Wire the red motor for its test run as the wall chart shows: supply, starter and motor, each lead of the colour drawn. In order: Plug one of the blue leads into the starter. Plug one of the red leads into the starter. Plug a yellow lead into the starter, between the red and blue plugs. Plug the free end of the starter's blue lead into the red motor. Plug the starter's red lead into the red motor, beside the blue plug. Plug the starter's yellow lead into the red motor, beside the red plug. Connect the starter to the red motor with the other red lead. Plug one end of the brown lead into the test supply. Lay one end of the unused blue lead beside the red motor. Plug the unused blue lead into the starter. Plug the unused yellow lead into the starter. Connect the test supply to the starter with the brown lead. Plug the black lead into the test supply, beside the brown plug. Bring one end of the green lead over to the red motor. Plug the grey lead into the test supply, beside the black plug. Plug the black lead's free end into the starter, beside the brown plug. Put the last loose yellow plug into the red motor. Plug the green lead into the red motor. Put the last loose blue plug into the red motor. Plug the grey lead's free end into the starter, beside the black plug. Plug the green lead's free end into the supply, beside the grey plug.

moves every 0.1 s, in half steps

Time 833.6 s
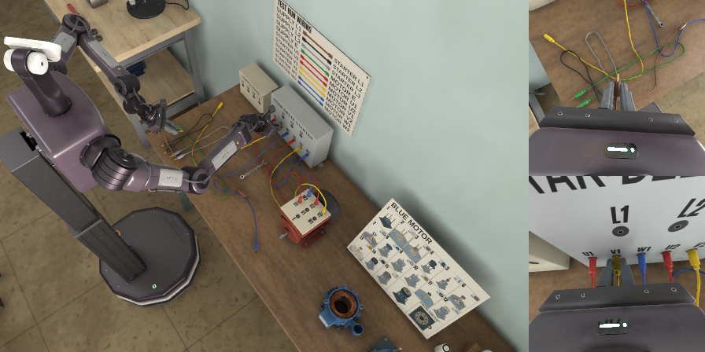C561 R514862513556572541560500420011e437804415 L406845496556583503505500400012e320761551

R496498497
hold
hold
hold
hold
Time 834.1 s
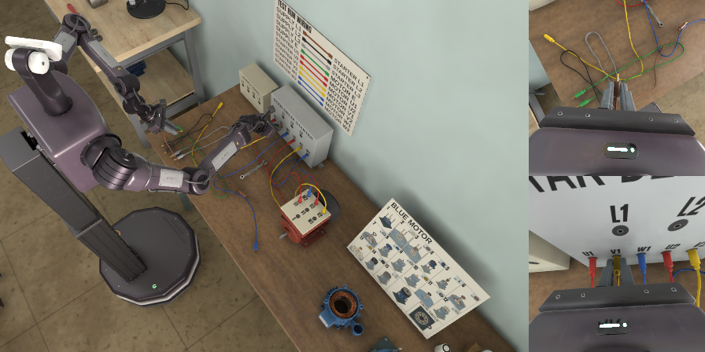C561 R514862513556571542560500420011e437804414 L406845496556583503505500400012e320761551

hold
R496498497500500500512
hold
hold
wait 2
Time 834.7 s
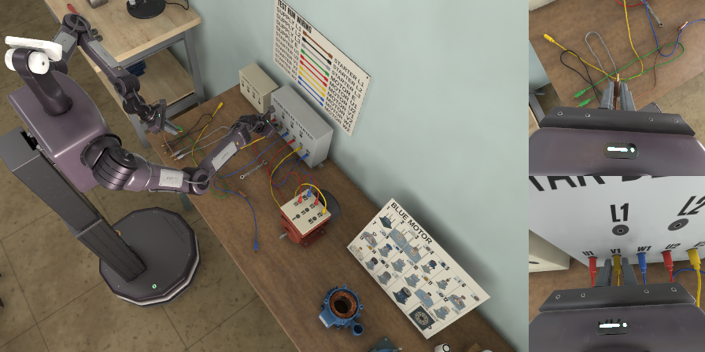C561 R513863513556572542560500420023e437804414 L406845496556583503505500400012e320761551

hold
R497494495
R491490491
R484484486
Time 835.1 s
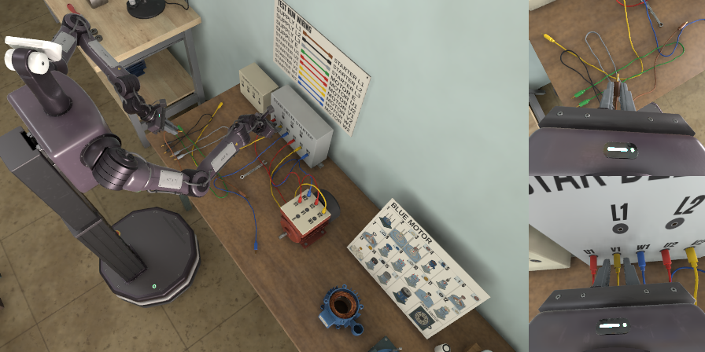C561 R513861513556571542560500420023e436805412 L406845496556583503505500400012e320761551

R473476477e500510469
R466464472501502502500
R462454468500504504500
R458450465498510510500
